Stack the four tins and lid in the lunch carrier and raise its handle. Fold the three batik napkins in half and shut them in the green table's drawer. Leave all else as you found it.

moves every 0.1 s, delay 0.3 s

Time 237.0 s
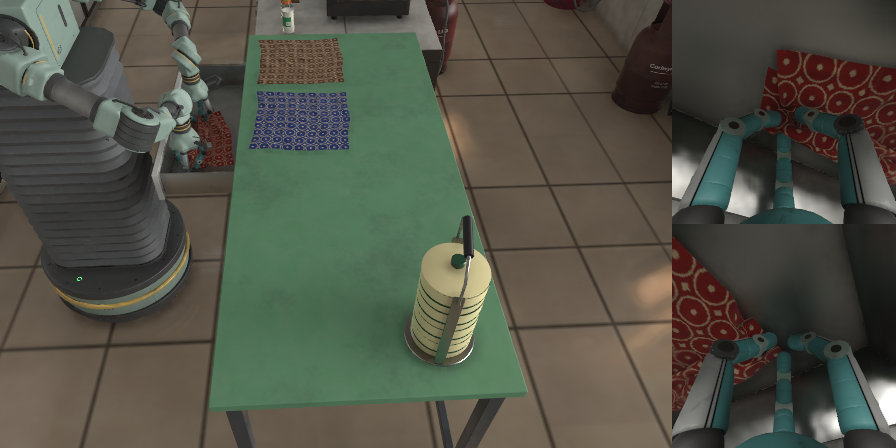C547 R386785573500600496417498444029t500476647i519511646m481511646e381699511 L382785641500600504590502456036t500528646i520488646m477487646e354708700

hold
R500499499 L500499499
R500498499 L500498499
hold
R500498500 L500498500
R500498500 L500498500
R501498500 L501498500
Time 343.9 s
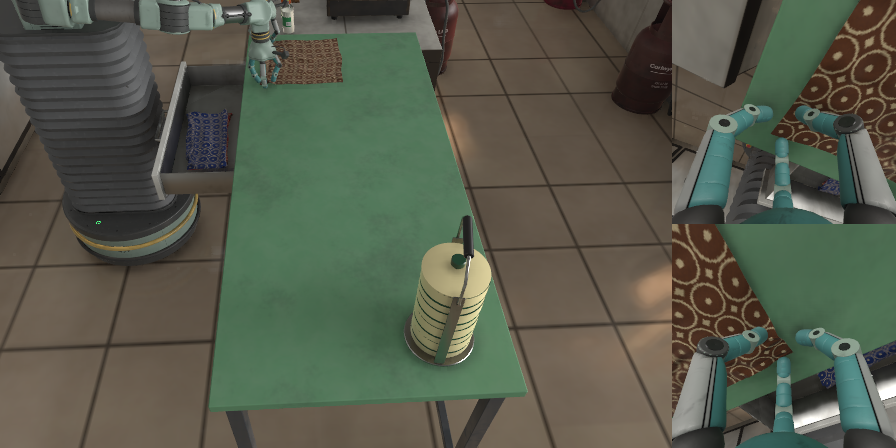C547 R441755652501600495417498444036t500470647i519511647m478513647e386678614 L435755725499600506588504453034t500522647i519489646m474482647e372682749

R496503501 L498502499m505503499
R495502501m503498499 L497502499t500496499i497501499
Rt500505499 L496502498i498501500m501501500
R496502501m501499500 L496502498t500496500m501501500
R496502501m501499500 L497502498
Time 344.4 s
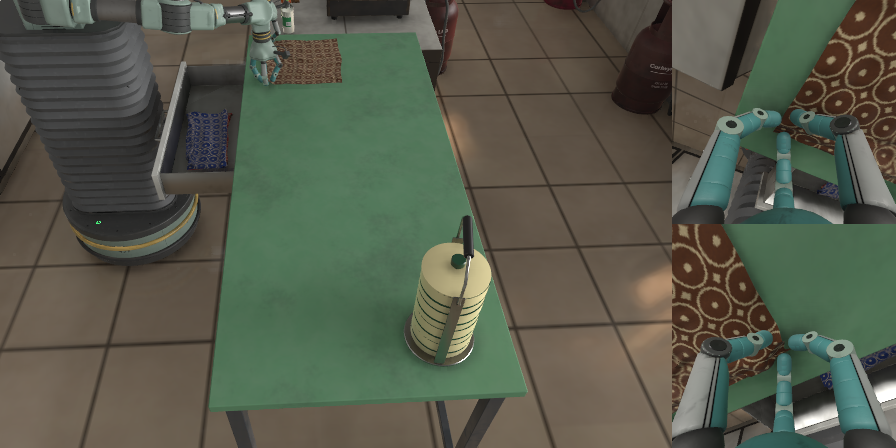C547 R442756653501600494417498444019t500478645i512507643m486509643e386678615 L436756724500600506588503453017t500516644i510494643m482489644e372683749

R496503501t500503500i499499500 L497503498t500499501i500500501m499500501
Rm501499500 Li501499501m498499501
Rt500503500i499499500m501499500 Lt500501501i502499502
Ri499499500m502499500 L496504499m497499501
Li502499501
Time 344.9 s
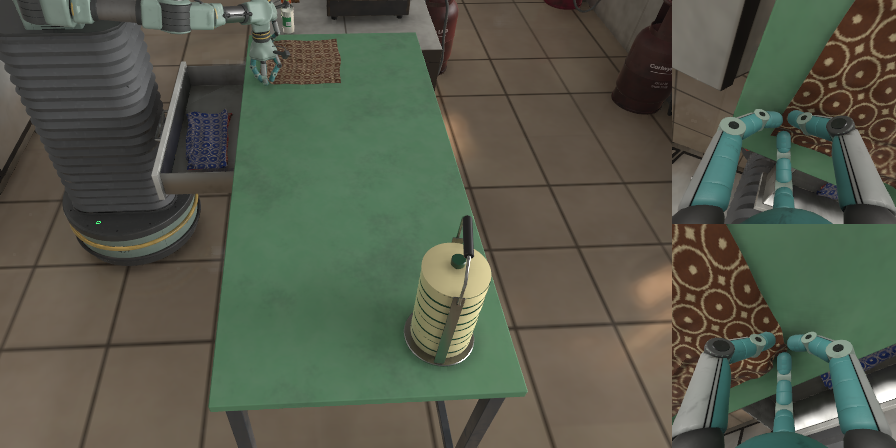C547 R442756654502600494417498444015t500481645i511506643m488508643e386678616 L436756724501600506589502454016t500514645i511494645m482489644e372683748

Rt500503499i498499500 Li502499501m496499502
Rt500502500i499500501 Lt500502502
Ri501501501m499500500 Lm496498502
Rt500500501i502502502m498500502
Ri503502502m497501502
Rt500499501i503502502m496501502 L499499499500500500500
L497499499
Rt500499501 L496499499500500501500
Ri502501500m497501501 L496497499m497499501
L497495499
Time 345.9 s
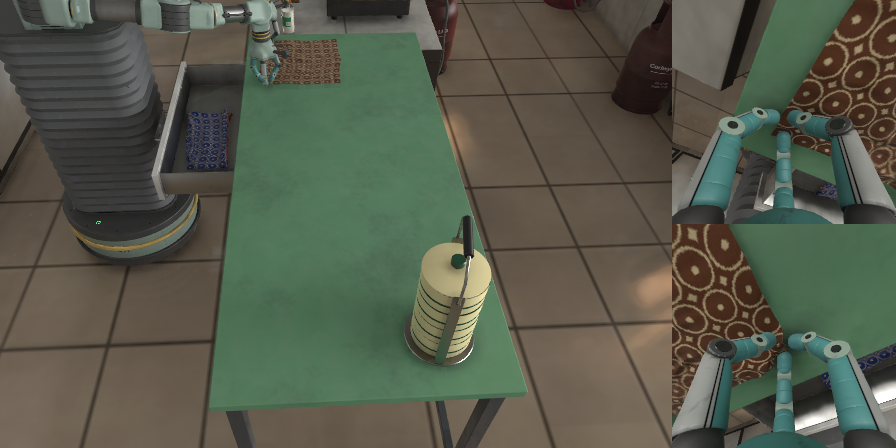C547 R442756654502600494417498444018t500481645i513508646m486509645e386679616 L436755724501600506589502454018t500514646i512493646m481488645e372683749

L497493498
L498491499
Rt500498502i501500501 Lt500506500i506496501m503502501
L499495500
hold
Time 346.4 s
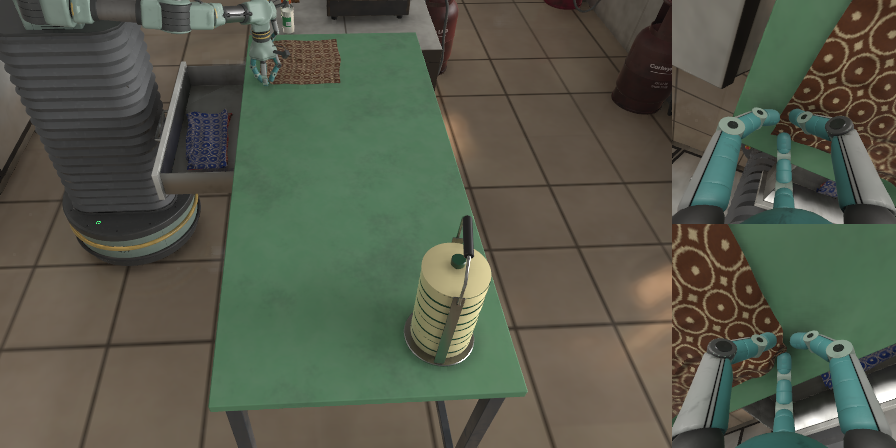C547 R442755654502600494417498444019t500482645i515509646m485509645e386678616 L435754724500600506589503454021t500516647i513493646m478487646e372682749

Rt500498501m498501501
R498499499500500500500 Li501500500
hold
hold
hold
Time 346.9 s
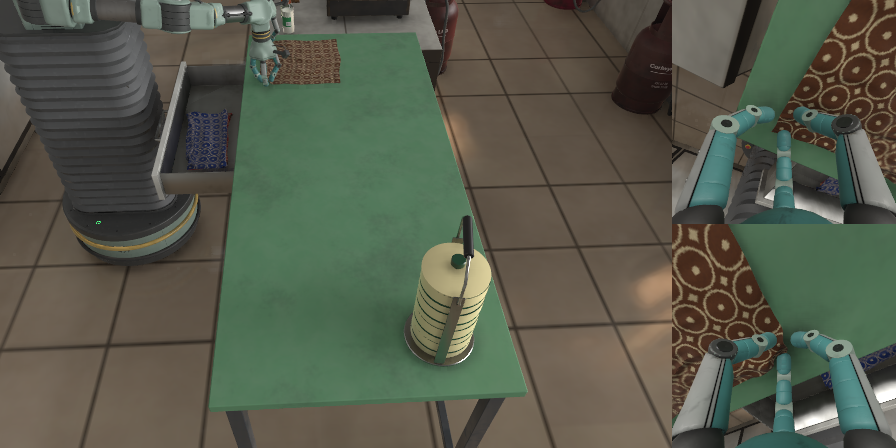C547 R442755654502600494417498444021t500481645i516509646m484509645e386678616 L436753724500600506589503454027t500521647i518489647m482489647e372681749

R498499499
Lt500502500i501499500m499499500
Lt500510500i509495500m491495500
L498498500t500518500i516491500m484491500
L499498501t500517500i516491500m484491500
L499498502500500499500
L500498502
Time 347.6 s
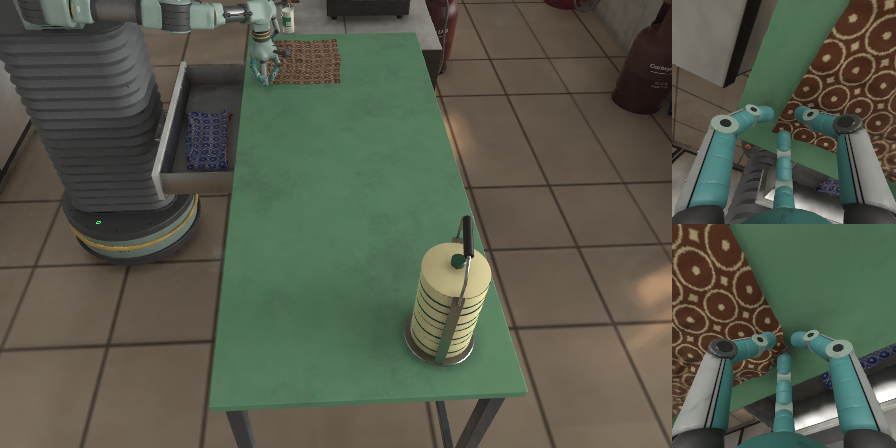C547 R442755654502600494417498444021t500481646i516509646m484509646e386678616 L436753724500600506589503454037t500527647i522487647m478487647e372681749

L499497502
L500497502
L500497503500500499500
L500497503
L500497503
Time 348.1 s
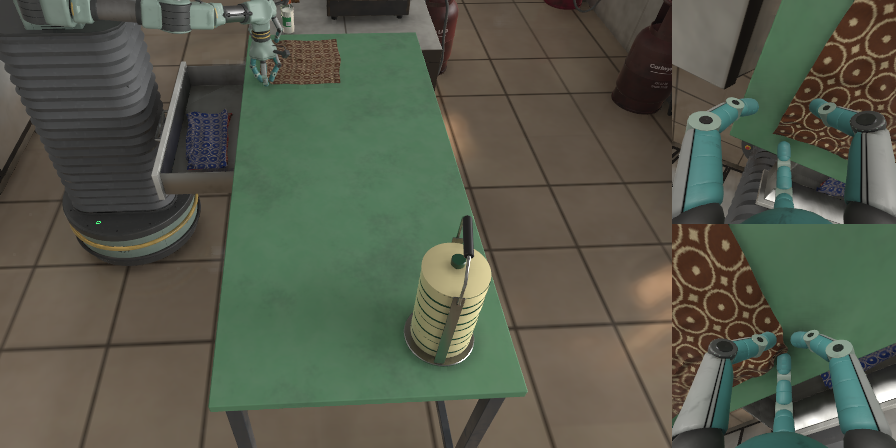C547 R442755654502600494417498444021t500481646i516509646m484509646e386678616 L436753725501600506589502454067t500541647i536479647m464479647e372681750

L499498503500500499500
L500499503
L499501502
L499502501
L498502500
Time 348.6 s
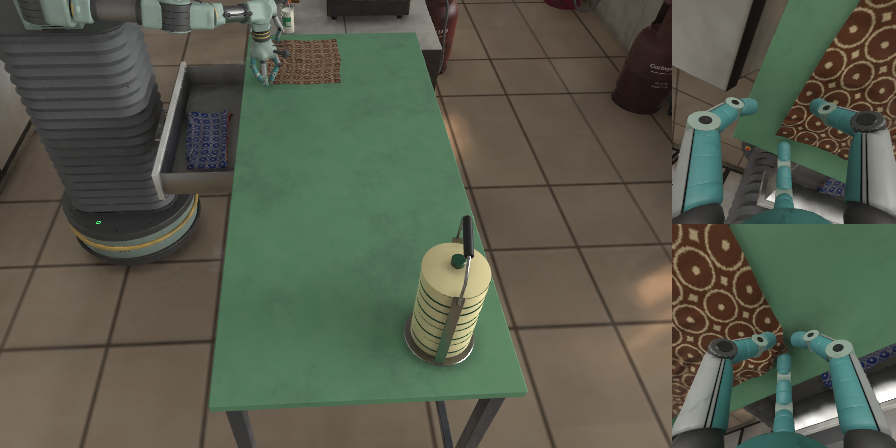C547 R442755654502600494417498444021t500481646i516509646m484509646e386678616 L436752726502600506589501454067t500541647i536479647m464479647e371680751

L499502500
hold
L499501500
hold
L498499499
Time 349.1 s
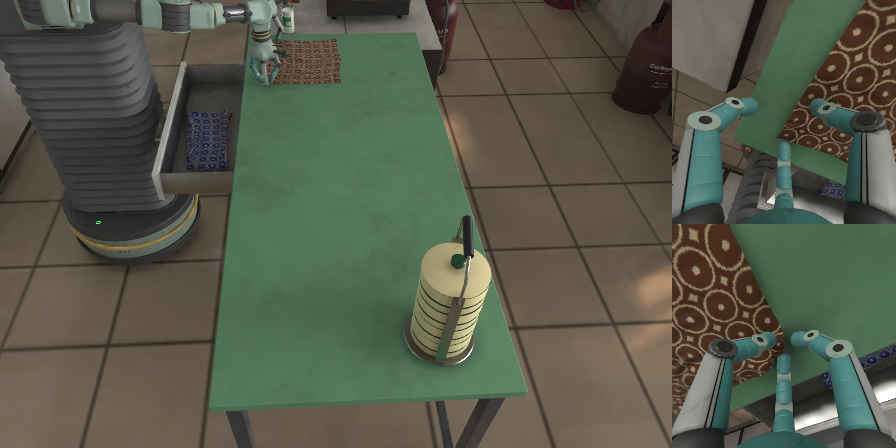C547 R442755654502600494417498444021t500481646i516509646m484509646e386678616 L437754727502600506589501454067t500541647i536479647m464479647e371681751

hold
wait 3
L499500500
L499502500
L499504500
L498504499
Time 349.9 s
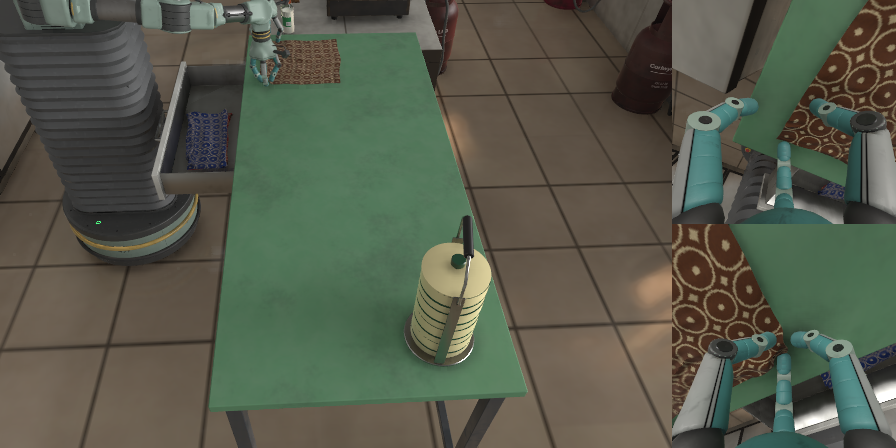C547 R442755654502600494417498444021t500481646i516509646m484509646e386678616 L437754727502600506589501454067t500541647i536479647m464479647e371681751

L498505499
hold
L499503500
hold
hold
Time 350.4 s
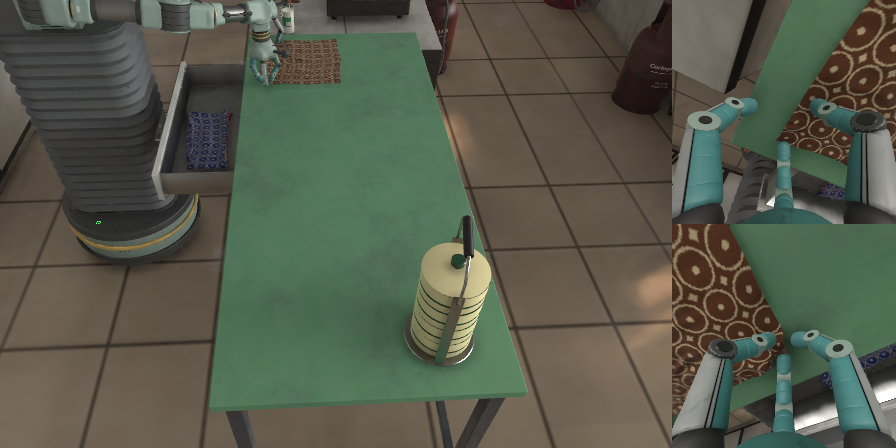C547 R442755654502600494417498444021t500481646i516509646m484509646e386678616 L436755726502600506589501454066t500541647i536479647m465479646e371682750

L499503500
hold
hold
Lm498501501
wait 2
Lt500494500i495503500m504503501
L500503499t500488500i489506500m509506501
L501503498t500488500i489506500
L502503499t500488500i489506500m499501500
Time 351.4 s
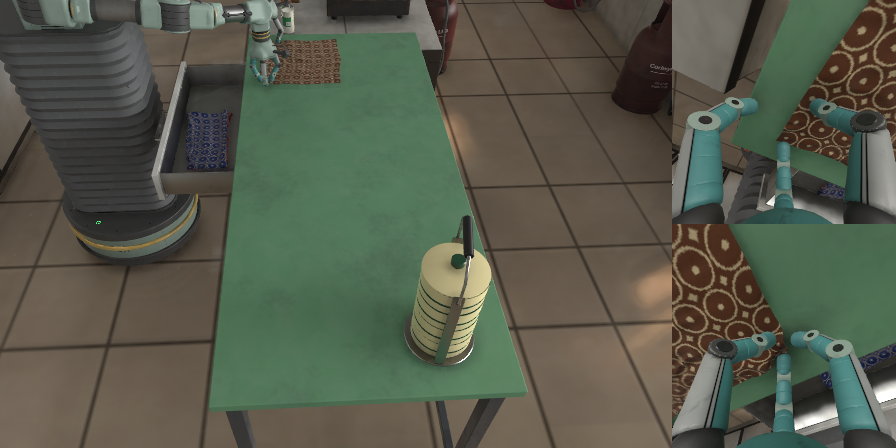C547 R442755654502600494417498444021t500481646i516509646m484509646e386678616 L437755727501600505589501454065t500540647i535480647m465479646e371682750

L503503499t500498499i497502499m504504499
L503503499501500498500t500495498i493504497m510509497
L503502498t500495498i492504497m513511498
L503502498
L503501498
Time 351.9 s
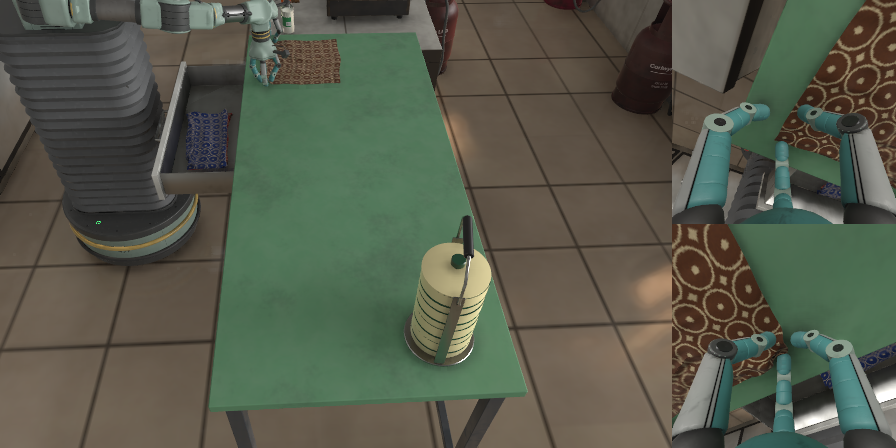C547 R442755654502600494417498444022t500481646i516509646m484510646e386678616 L437755726501600505589502453045t500527646i523487646m469479646e372682748

L502500498t500497500i497502499m505505499
L502500497t500497499m505504499
L502501497t500497499i498502499m504504499
L502502497t500497500i498502500
L502502497m502503500
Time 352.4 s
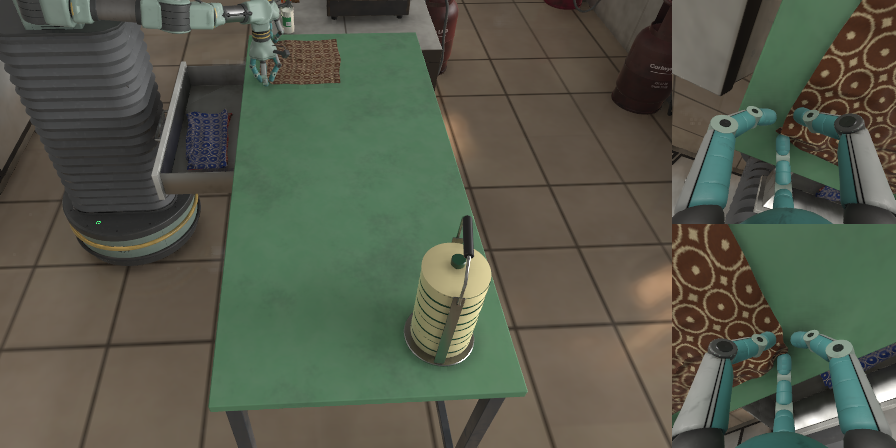C547 R442755654501600494417498444022t500481646i516509646m484510646e386678616 L439756725502600506589501454025t500520644i515491644m480487644e373683747

Li498501500m502503500
L500502498t500499500i497501500m502503500
L500503499t500499500
Li499500500
Lt500501501i502499501m499502501
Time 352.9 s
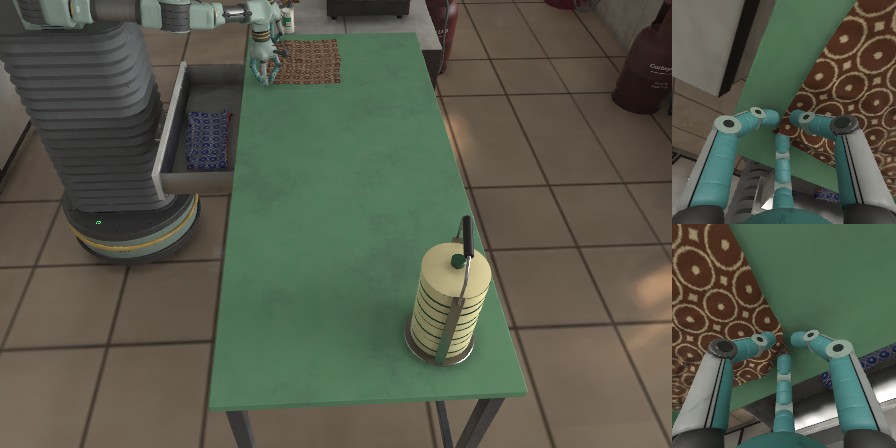C547 R442755654502600494417498444022t500481646i516509646m483510646e386678616 L440756724502600506589501454017t500515644i512493644m483488644e373683745

Lt500502502m498502502
Lt500503502i504498502m497502502
Lm497501502
hold
Lt500504502m496501502
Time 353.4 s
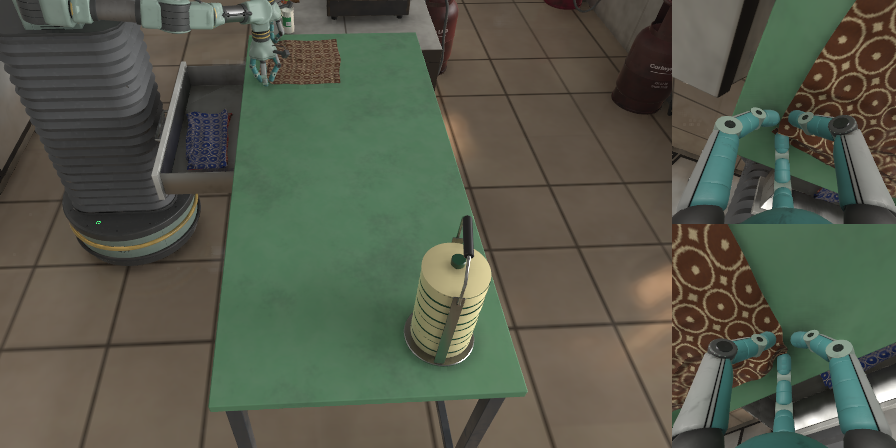C547 R442755654502600494417498444022t500481646i516509646m483510646e386678616 L440756724502600506589501454018t500515644i513492645m483487644e373683745

Li501499501
hold
R499501499
R499502499
Li501500500
R499503499
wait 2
Ri499500500
R499503500t500502500i495497498m504497499 Lt500500501i496502498m500503500
R499503501t500505498i492496496m507495497 L499503498t500498500i493504497m503505500
R499503502i493496496 L500503497i493504497m503505499
R498502502t500504499i495497498m505497498 L500503496t500498499m503505499
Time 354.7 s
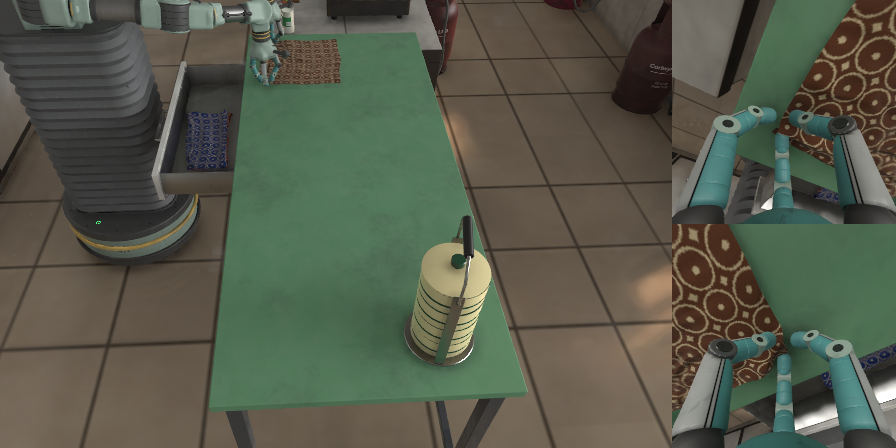C547 R442755654502600495417498444021t500481646i514508646m484510646e386679616 L440756724503600506589500453020t500515645i516491646m483487644e373683744

R497502502 L499503496i497502499m503504499
R497502502 L498502495
R497502503t500502500m502498500 L498502495t500500501
R498503503t500502500i499499500 L499502495
Rm502497499 L499503496t500500501i499500500
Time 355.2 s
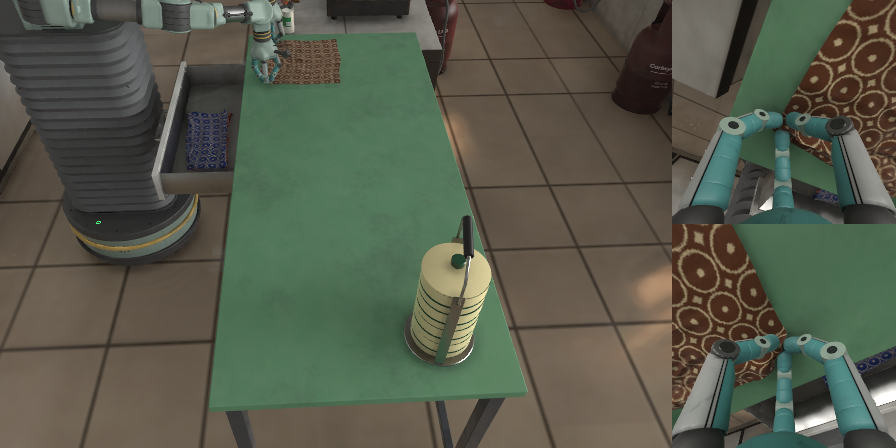C547 R442756655502600494417499444007t500486644i507504643m490507643e386679618 L441756723503600506589500454007t500511643i508495643m488491643e374683743

Rt500501500i498499499m502496499 Lm500503500
Rt500501500i498499499 Lt500501501i499501500
Lm500503500
L498504497t500501501
hold
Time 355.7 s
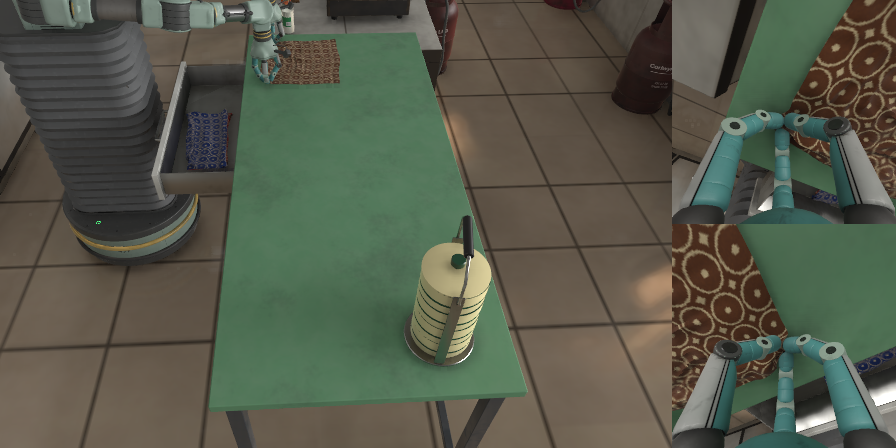C547 R443756656502600494417498445005t500488644i507504643m492508644e386679619 L441756723503600506589500454005t500509643i508496643m489491643e374683742

R497503501 Lt500501501m500503500
hold
L497503498
Li499501499
hold
Lt500501501m500503500
Li499501500
hold
Rt500502500m502495499 Li498501500m501503500
Rt500505498i494496496m506493496 Lt500497499i494503497m505505498
Ri493496496m507493496 Lt500496499m506506497
R497502500t500506498m507493496 L498503498i494504496
R497501500 L497501499
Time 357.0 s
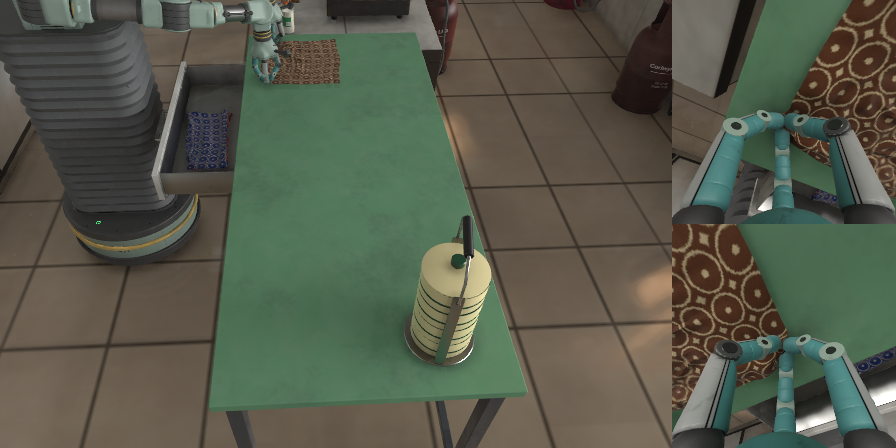C547 R443756656502600494417498445004t500488644i506504643m492508644e386679619 L441756722503600506589500454003t500508643i507496643m490492643e374683742

R497499500 L497500499t500497499i494503497
R497497500i493495496 L497498499
R498495500t500506497m505493496 L498495499t500496499m505504498
R498492500 L498492499i494504497
R499489499 L498489499m506504497
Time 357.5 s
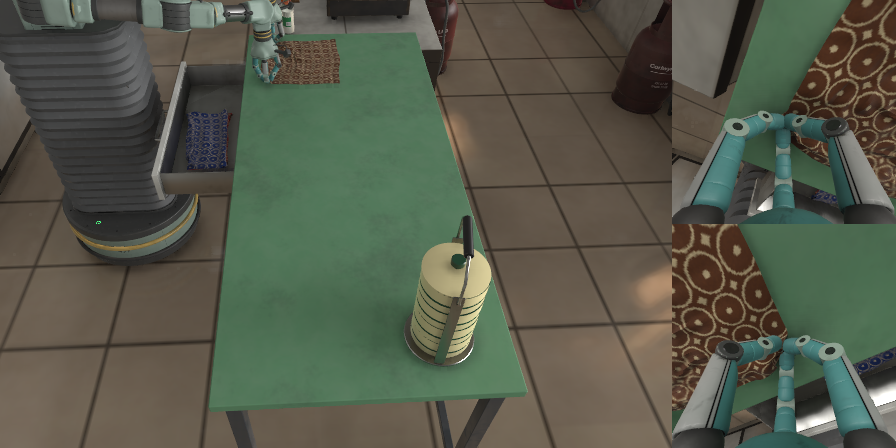C547 R443756656502600494417498444002t500489644i505504643m495507643e386679619 L441756722503600506589500454001t500507643i506497642m491494642e374683742

R499487499 L498487499t500495498i493504496m506505497
R499486499 L499486499
R499487499 L499486499
R499487499 L499487500t500494497m507505496
R499488499 L499488500i492504496
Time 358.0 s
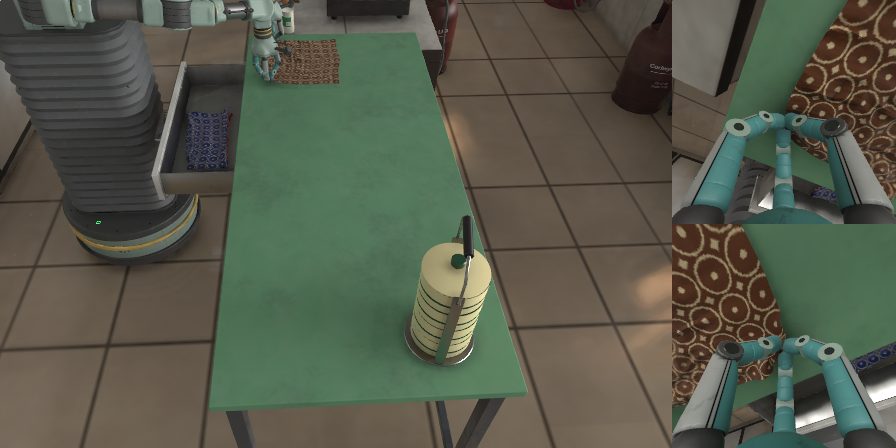C547 R443753656502600494417498444001t500489644i505504643m494506643e386677619 L441753722503600506589501453000t500508644i505497643m491494643e374681743

R499489499 L499489500
R498491499 L499490499
R498493499 L498492499t500493497
R498494499 L498494499
R498495499 Li492505495
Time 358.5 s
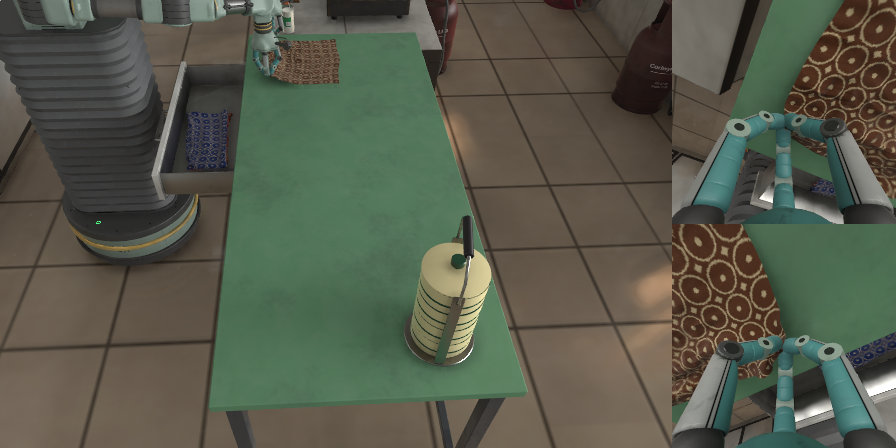C547 R444748656502600494417498444001t500489644i505504643m494506643e386674619 L442749722503600506589500454000t500508644i505497643m491494643e374678743

L498497499
hold
hold
hold
hold
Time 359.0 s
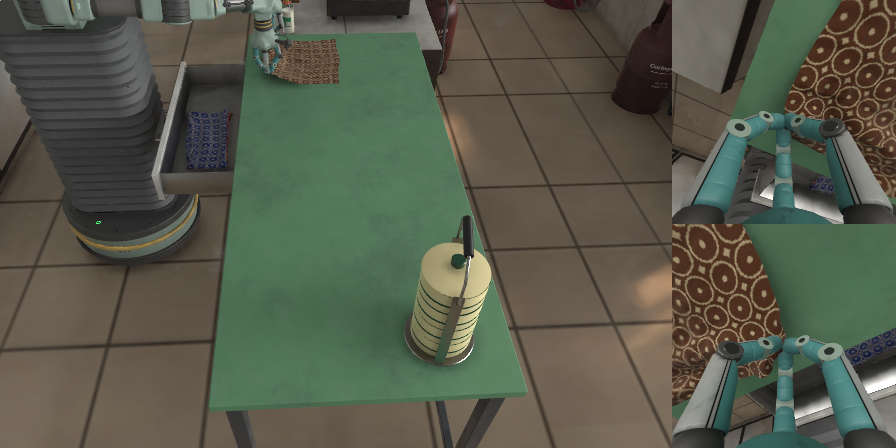C547 R444747656502600494417498444001t500489644i505504643m494506643e386673619 L442747722503600506589501454000t500507645i505497644m491494644e374678744

R497498498
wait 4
L498498500
R497496499 L497496500
R496493499 L496493500
R494489498 L494489500
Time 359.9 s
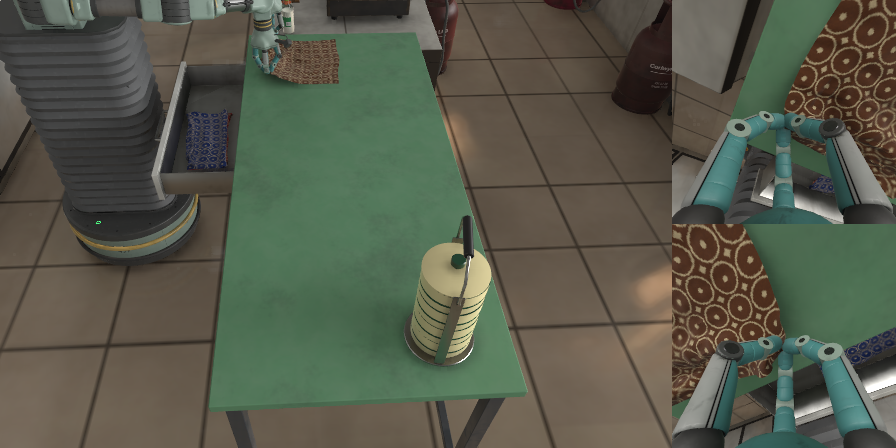C547 R444747656502600494417498444001t500489644i505504643m494506643e386673618 L442747722503600506589501454000t500507645i505497644m491494644e374677743

R493486498 L493486500
R492483498 L492482500
R492480498 L491479500500500501500
R492476497 L490476500
R491473497501500501500 L489473500
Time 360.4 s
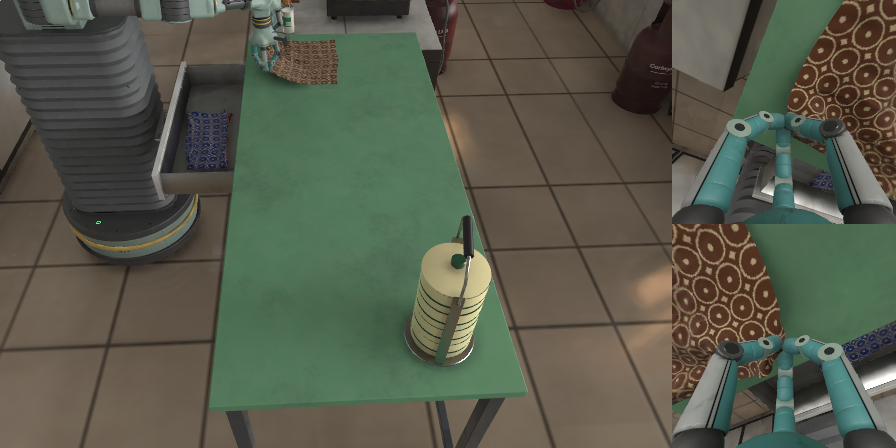C547 R442742656502600494417498444001t500489644i505504643m494506643e387670615 L440743722503600506589500453000t500507645i505497644m491494644e374675746

R489470497 L488470500499499501500
R488467497 L486468500
R488466497 L486467500
R488466497 L485466500500499501500
R488467497 L486466501500499501500
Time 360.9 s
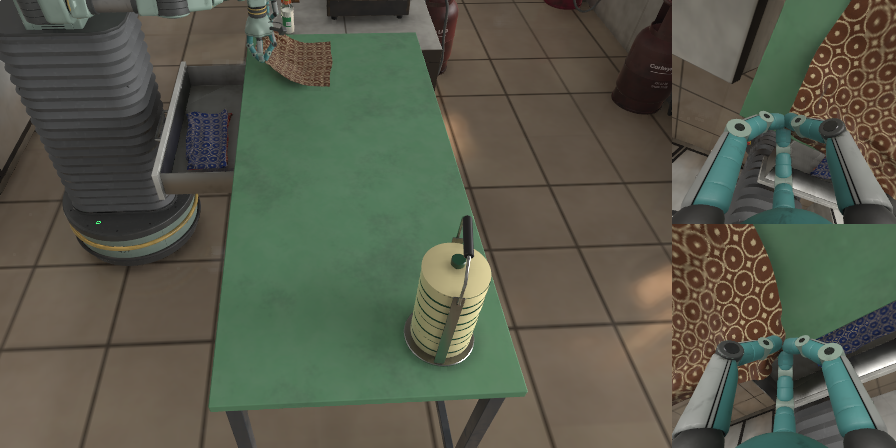C547 R439733655501600495417498444001t500489644i505504643m494506643e387663610 L437734722501600505589501454000t500507645i505497644m491494644e372669751

R487467497 L485466500
R486467497501500501500 L485467500499499501500
R485467497 L484467499
R483468497 L483468499
R483468497 L482468499500500501500
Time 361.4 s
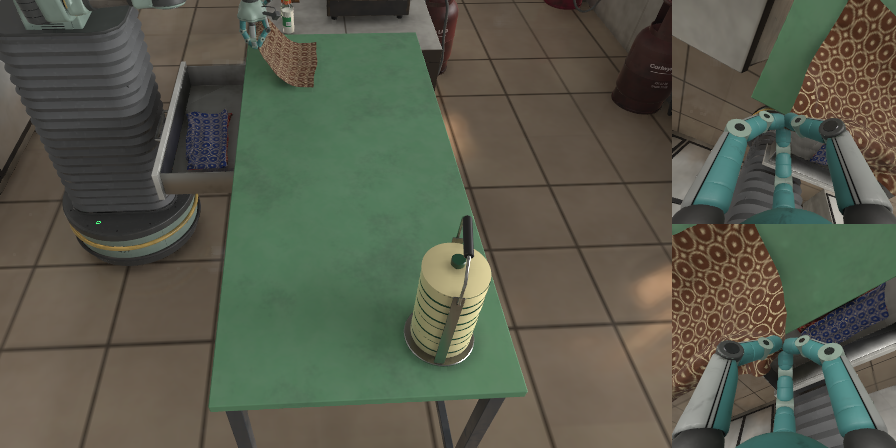C547 R434719654501600495417498444001t500489644i505504643m494506643e386654605 L431719723500600505589502455000t500507645i505497644m492494644e370660756

R482468497 L482468499
R482469498 L481469499
R481469498 L481469499
R480470498 L480470499
R479470498 L480470498
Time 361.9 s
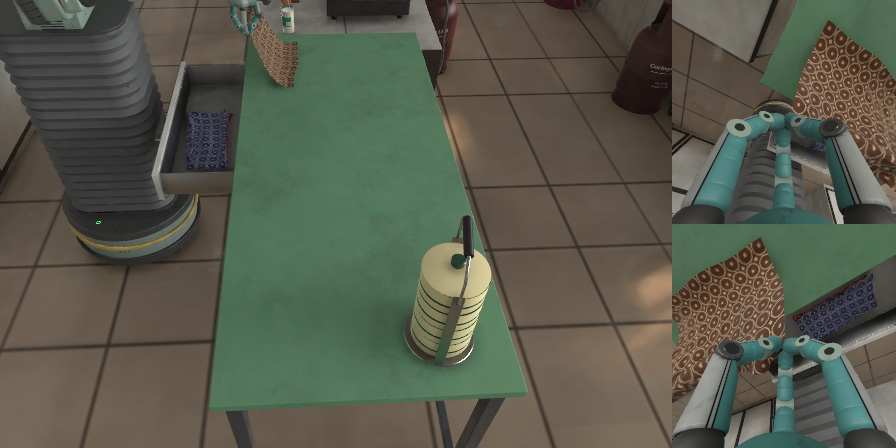C547 R428706653500600496417498444001t500489644i505504643m494506643e384645600 L424707722500600504589502455000t500507645i505497644m492494644e367652760

R479471498 L479470498e493487506
R479472496 L479470496
R479472493 L478471494
R479475488 L479474490
R479478482 L479476485
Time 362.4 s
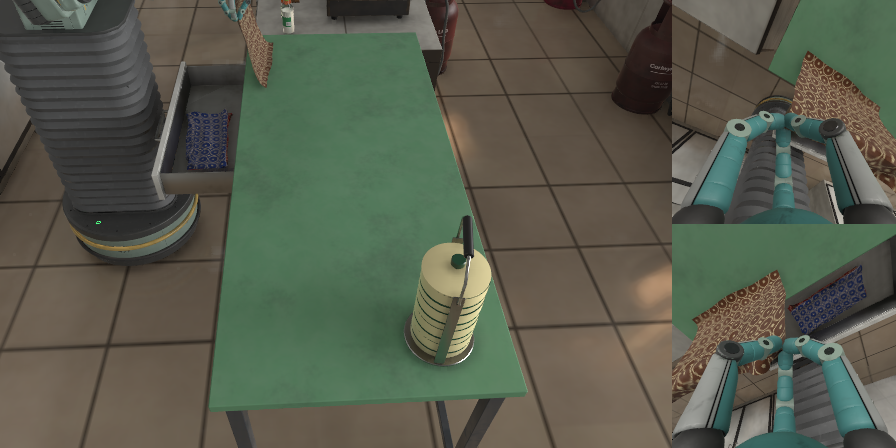C547 R420695652500600496417498444001t500489644i505504643m494506643e381637596 L416696722500600504589502455000t500507645i505497644m492494644e363646764

R480483477 L480481479
R482488472 L481486473
R485494469 L483492469
R487498467 L486496468
R488500467 L488499467
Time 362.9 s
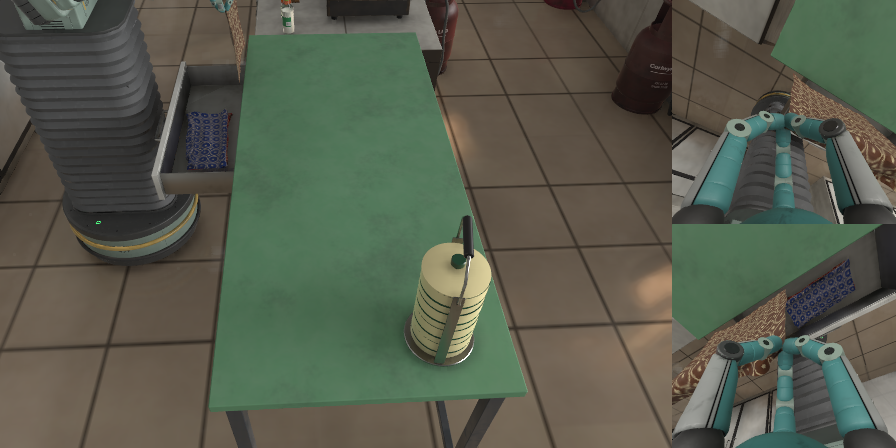C547 R413688646500600496417498444001t500489644i505504643m494506643e377632587 L409688716500600504589502455000t500507645i505497644m492494644e362641764

R489501467 L488501467
R489501467 L488502467
R489501467 L488502467
R488501467 L489501467
R488501467 L489501467
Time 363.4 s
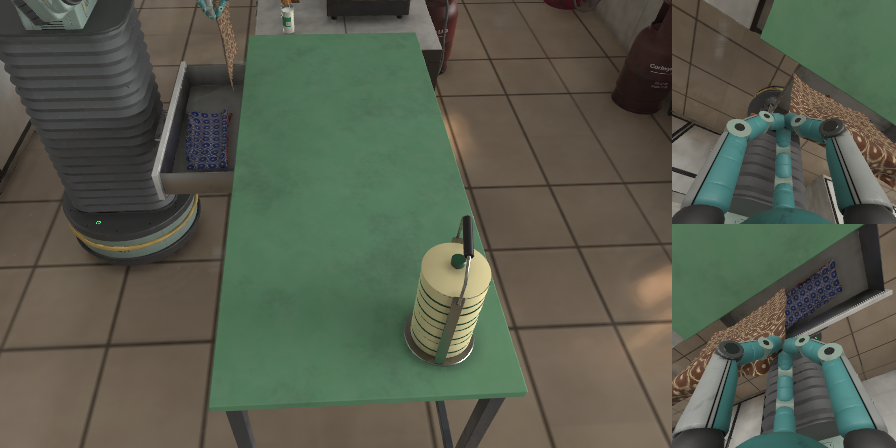C547 R409688633500600496417498444001t500489644i505504643m494506643e373632575 L405688703499600505589503455000t500507645i505497644m492494644e365640757

R489501467 L489501467
R489501468 L488501467
R489501468 L488502467
R489501468 L488502467e511507474
R489501468 L489502467
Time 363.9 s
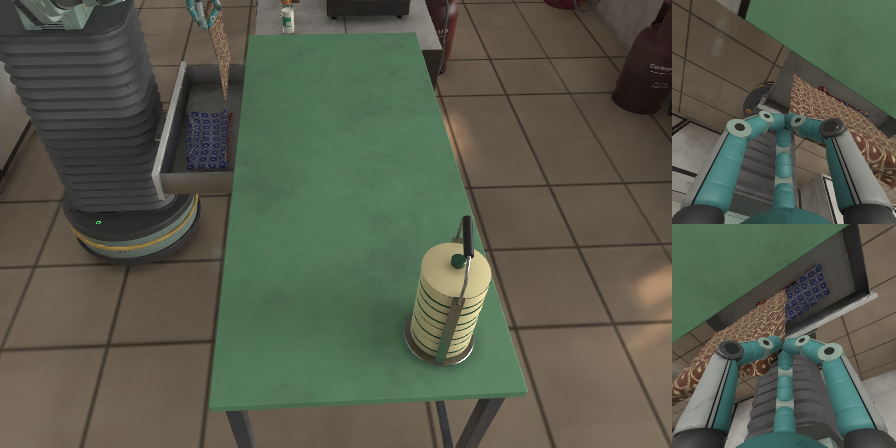C547 R405689619500600496417498444001t500489644i505504643m494506643e367633563 L401689689499600505589503455000t500507645i505497644m492494644e369641748

R489502468 L489501468
R489502468 L489501468
R489502468 L489501468
R488501469 L488502468
R488501469 L488502468
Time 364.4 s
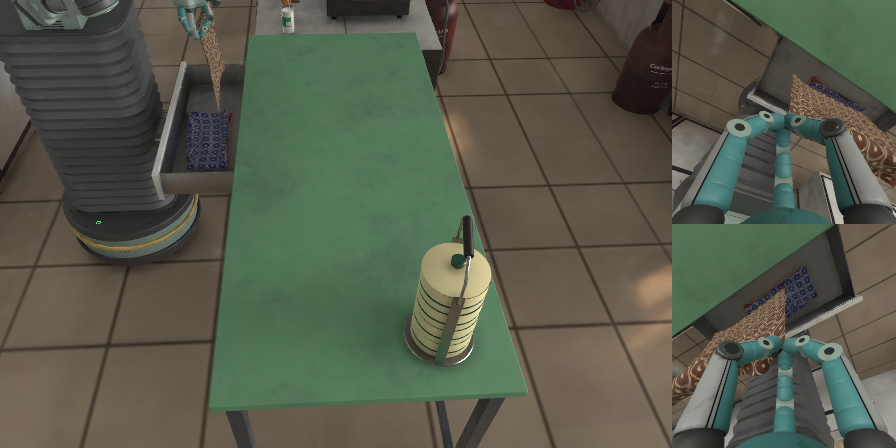C547 R401690605500600496417498444001t500489644i505504643m494506643e359635552 L397690674499600505589503455000t500507645i505497644m492494644e373643738

R487503469 L487504469
R487505470 L487505470
R485508472 L485508471
R484511474 L484511473
R483515477 L482515476
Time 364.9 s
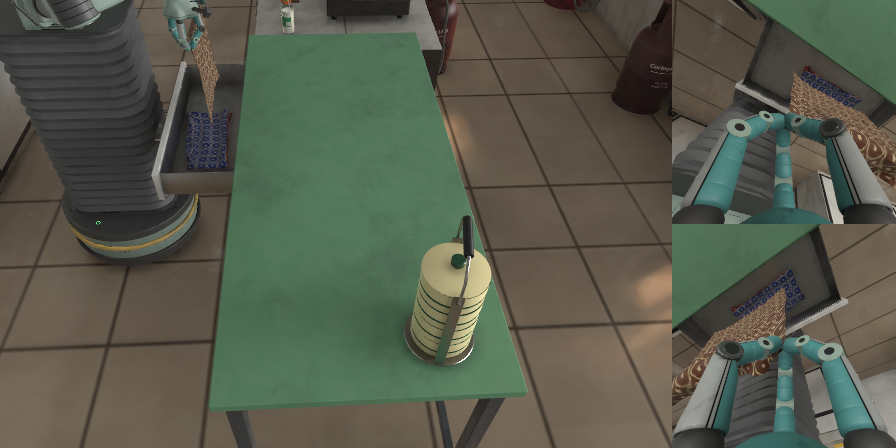C547 R397692593500600496417498444001t500489644i505504643m494506643e351637542 L393691663499600505589503455000t500507645i505497644m492494644e375644727

R482518480 L481518480
R481521483 L480521483
R480522486 L480523486e504523488
R481522489 L480523488e504525489
R481522491 L482522490
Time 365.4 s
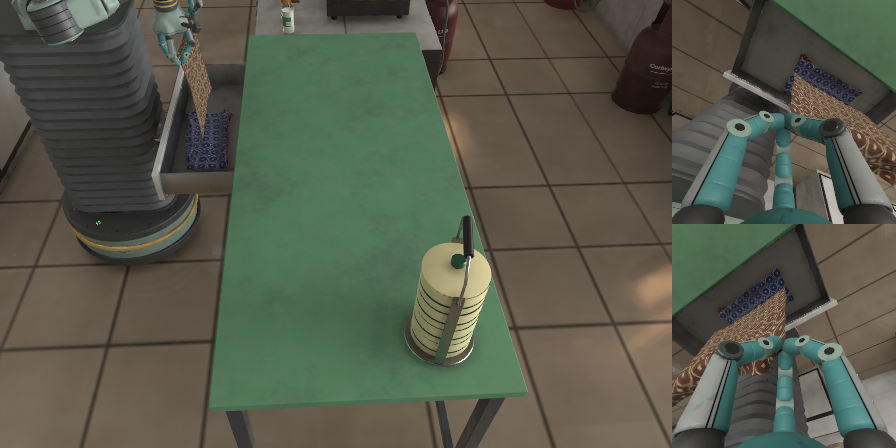C547 R390699582500600496417498444001t500489644i505504643m494506643e343643534 L386699652499600505589503455000t500507645i505497644m492494644e377648719

R484519492 L483520492
R485517493 L485518493
R487515494 L487516495
R489513496 L489513496
R491510497 L491510497
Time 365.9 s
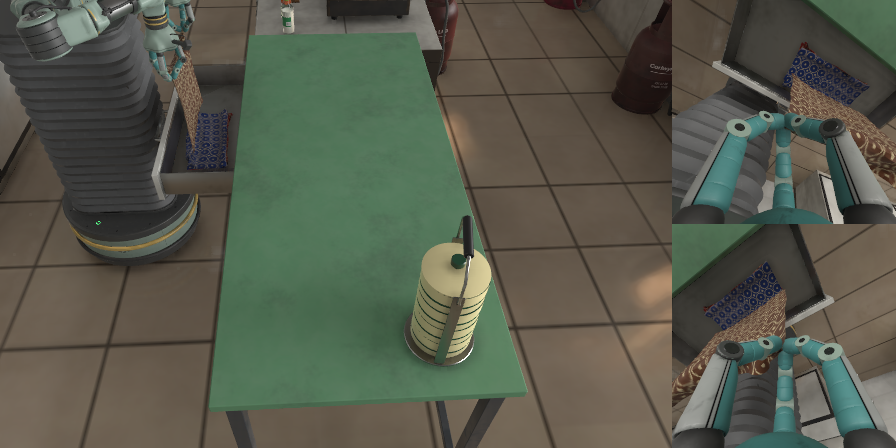C547 R384708578500600496417498444001t500489644i505504643m494505643e337649529 L379708648499600505589503455000t500507645i505497644m492494644e378657715

R493507498 L493507498
L495504499
hold
hold
hold
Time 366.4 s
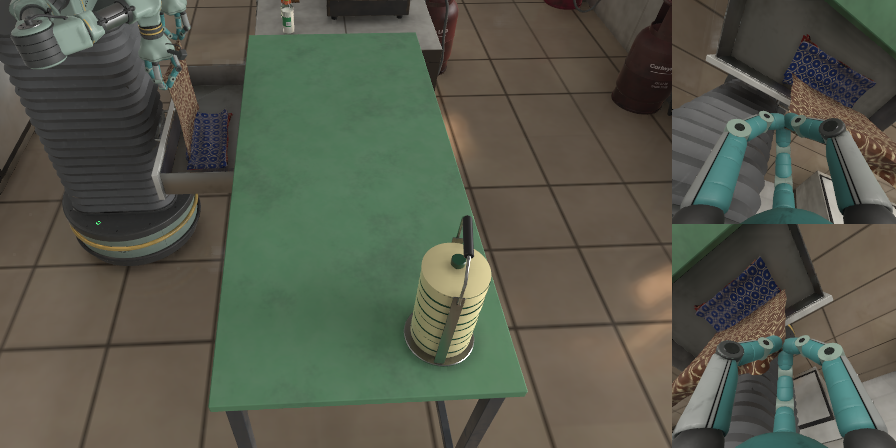C547 R381712577500600496417498444001t500489644i505504643m494505643e334652527 L376712646499600505589503455000t500507645i505497644m492494644e379661713

hold
hold
hold
R500498503 L499499502
hold
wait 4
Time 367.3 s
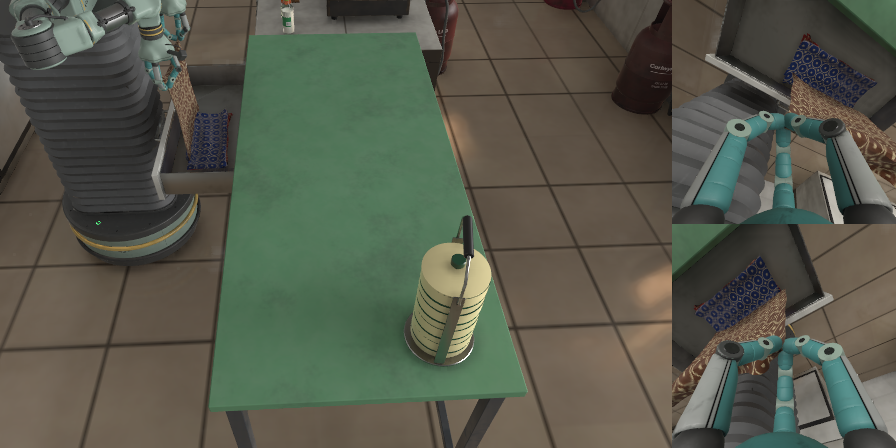C547 R381712577500600496417498444001t500489644i505504643m494505643e335652527 L376712646499600505589503455000t500507645i505497644m492494644e379661713

R497500501 L497499501
R496502501 L495500502
R493505502 L493502502
R491508502 L491504503
R489510503500500499500 L489505503
R489511503 L488506504
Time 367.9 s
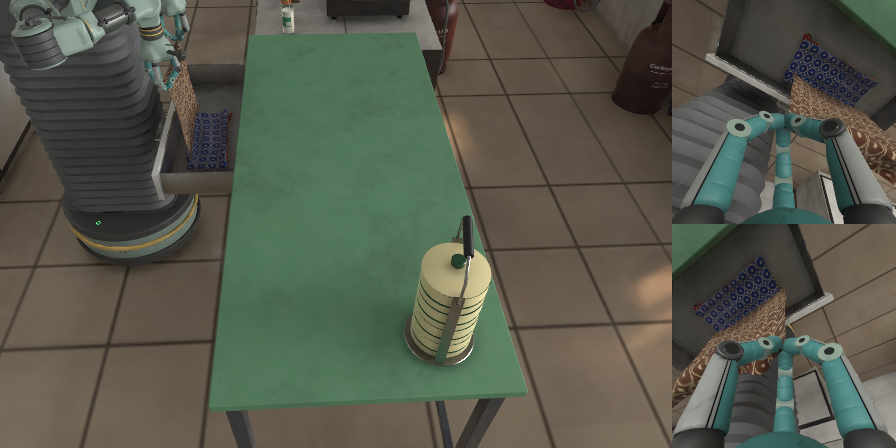C547 R380713578500600496417498444001t500489644i505504643m494505643e334653527 L375712647499600505589503455000t500507645i505497644m492494644e379661713

R488511503 L488508504
R488511503 L491509504
R489512503 L497509503
R491512503 L504509503
R497512503 L508508502
